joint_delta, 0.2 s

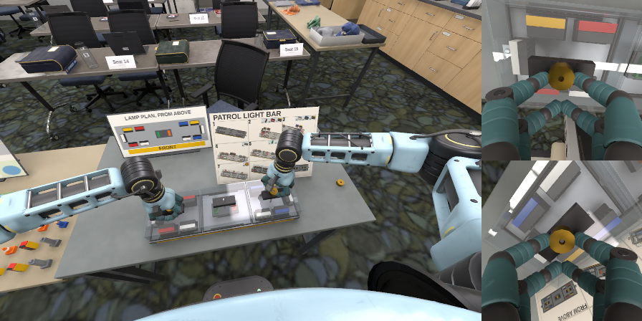R joints 77 51 -101 111 75 -73 17, 415 -184 964, 0 0 -100, 70 71 0, 22, tips 18 -19 130, 19 20 131, -19 6 126, -19 -6 126. L joints 67 56 -92 119 -112 78 -18, 377 185 964, 0 -1 -100, 10 -100 0, 23, tips 18 19 131, 19 -21 131, -19 -6 127, -19 6 127. Torso joints 838. Base. Camera 125 -11 1531, 60 -9 -79, -15 -99 0

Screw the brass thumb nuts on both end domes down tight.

R476523522522484488864485t500513495i500477491m500493497r500506497 L529514472490517484115485t500483494i499523491m500507496r500493496 B500500500
